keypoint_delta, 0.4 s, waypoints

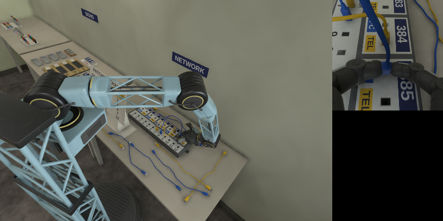R 159 993 807, -56 61 56, 72 2 70, 8, tips 0 -18 157, 30 100 175, 0 13 159, -30 108 171. Base. Camera 1050, 4 69 73, 100 -6 0

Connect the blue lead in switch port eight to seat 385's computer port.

R500503500497500497504500503t500499500i500500500m500501500r500500500 B500500500
